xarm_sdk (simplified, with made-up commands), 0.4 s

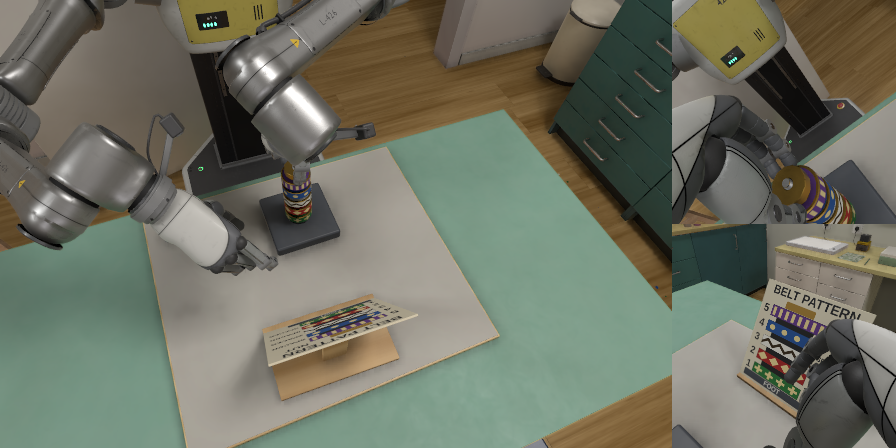R 736 -98 994, -19 48 -85, 94 34 -1, 43, tips 12 10 131, 16 92 132, 7 47 80, -11 43 71. L 621 -2 999, 0 0 -100, 100 -1 0, 33, tips 14 -25 134, 26 -75 136, 6 -74 136, -11 -47 60. Base. Camera 1077 -111 1561, -49 20 -84, 34 94 3
right.set_servo_cartesian([735.9, -98.3, 994.1, -179.2, -31.3, 109.7])
right.set_gripper_position(350)
right.move_thumb(12.3, 10.4, 130.7)
right.move_index(16.0, 92.1, 132.2)
right.move_middle(6.9, 46.6, 80.3)
right.move_ring(-11.0, 43.5, 71.0)
left.set_servo_cartesian([621.5, -2.1, 998.9, 180.0, 0.1, 89.4])
left.set_gripper_position(271)
left.move_thumb(14.4, -25.2, 133.6)
left.move_index(25.5, -74.7, 135.6)
left.move_middle(6.1, -74.1, 135.5)
left.move_ring(-11.5, -46.7, 60.3)
base.move(0.0, 0.0, 0.0)

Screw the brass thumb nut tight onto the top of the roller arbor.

right.set_servo_cartesian([735.8, -98.5, 994.1, -179.2, -31.3, 109.7])
right.set_gripper_position(353)
right.move_thumb(11.8, 10.4, 130.7)
right.move_index(16.1, 92.3, 132.1)
right.move_middle(6.9, 46.6, 80.4)
right.move_ring(-10.9, 43.5, 71.1)
left.set_servo_cartesian([621.2, -3.2, 999.1, 180.0, -0.1, 97.7])
left.set_gripper_position(357)
left.move_thumb(13.4, -18.9, 133.4)
left.move_index(25.7, -81.3, 135.6)
left.move_middle(5.7, -81.6, 135.5)
left.move_ring(-11.5, -45.7, 63.3)
base.move(0.1, 0.2, 0.0)
